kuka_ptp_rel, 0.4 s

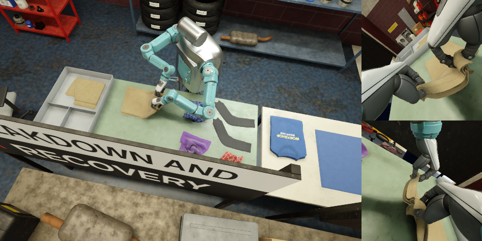R joints 88 -2 -83 104 44 -96 83, 420 119 191, 3 1 -100, 96 28 3, 3, tips 17 39 123, 22 58 125, 3 57 126. L joints 60 54 -44 117 67 -75 15, 493 207 190, 2 -2 -100, -81 59 -3, 0, tips 9 -42 122, 20 -54 124, 2 -58 126. Torso joints 306. Base. Camera 825 987 1585, -27 -38 -89, -86 51 5

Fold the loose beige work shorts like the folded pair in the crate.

R: PTP_REL {A1 4.27, A2 -1.20, A3 -0.66, A4 -1.77, A5 4.96, A6 0.71, A7 1.74}
R: GRIP(0.0)
L: PTP_REL {A1 1.83, A2 0.20, A3 0.52, A4 0.39, A5 1.82, A6 -2.39, A7 0.30}
SET_torso({t1 1.2})
